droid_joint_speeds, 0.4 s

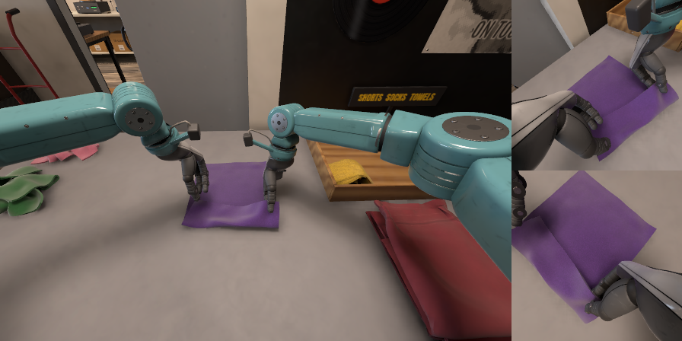R joints 102 11 -103 63 110 -83 50, 503 -37 859, -77 6 -64, 64 6 -77, 0, tips 15 35 125, 21 48 125, 5 49 127. L joints 104 42 -91 104 87 -75 64, 504 134 918, -43 -18 -89, -90 8 42, 27, tips 15 -26 124, 21 -68 125, 4 -67 125. Torso joints 221. Base. Head 0 43. Camera 188 0 1280, 73 0 -68, 0 -100 0

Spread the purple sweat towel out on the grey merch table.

[-0.03, -0.11, 0.02, -0.24, 0.00, -0.05, -0.13, 1.00, 0.000, 0.000, 0.000, 0.000, 0.000, 0.000, 0.000, 0.000, 0.000, 0.00, 0.00, 0.00, 0.00, 0.00, 0.00, 0.00, 0.72, 0.000, 0.000, 0.000, 0.000, 0.000, 0.000, 0.000, 0.000, 0.000, 0.000, 0.000, 0.000, 0.000, 0.00, 0.00]
